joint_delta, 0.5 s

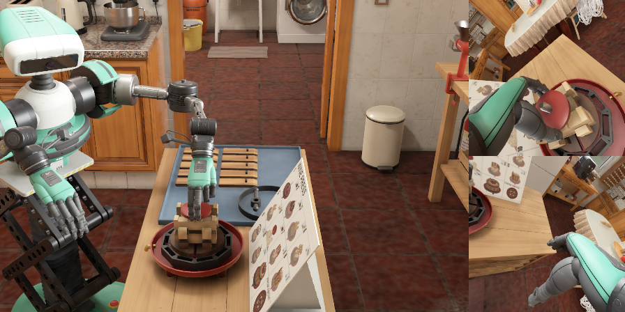R joints 68 66 -34 113 66 -91 35, 515 -303 269, 0 0 -100, 100 0 0, 96, tips 15 -12 123, 21 106 124, 4 106 125, -13 107 122, -28 104 102. L joints 96 29 -82 74 94 -59 -12, 626 35 177, 1 -2 -100, -58 81 -2, 79, tips 15 -1 125, 24 -95 126, 6 -94 125, -10 -43 56, -22 -42 51. Torso joints 226. Base. Camera 1516 -970 1030, -53 71 -46, 80 60 0

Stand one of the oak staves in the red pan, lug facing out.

Rt500500500i500500500m500500500r500500500l500500500 L546488534480518435505509t500505500i500496500m500494500r500501503l500501503 B500500500
